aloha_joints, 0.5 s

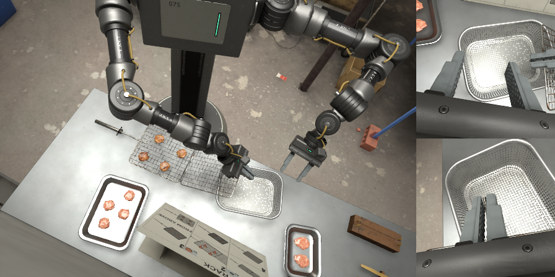R joints 76 -10 -102 72 -25 -14 -92, 528 267 133, 23 73 -64, 95 -30 0, 5. L joints 87 77 -96 120 -41 -13 -82, 532 387 216, 59 -31 -74, -46 -89 0, 52. Torso joints 782. Base. Camera 876 32 1137, -43 6 -90, -8 99 11
[1.521, 1.351, -1.669, 2.086, -0.716, -0.225, -1.439, 0.47, 1.330, -0.168, -1.785, 1.256, -0.438, -0.238, -1.598, 0.04, 0.782, 0.000, 0.000, 0.000]

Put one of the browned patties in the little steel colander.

[1.521, 1.351, -1.669, 2.088, -0.717, -0.227, -1.437, 0.47, 1.362, -0.127, -1.763, 1.343, -0.469, -0.266, -1.564, 0.18, 0.783, 0.000, 0.000, 0.000]
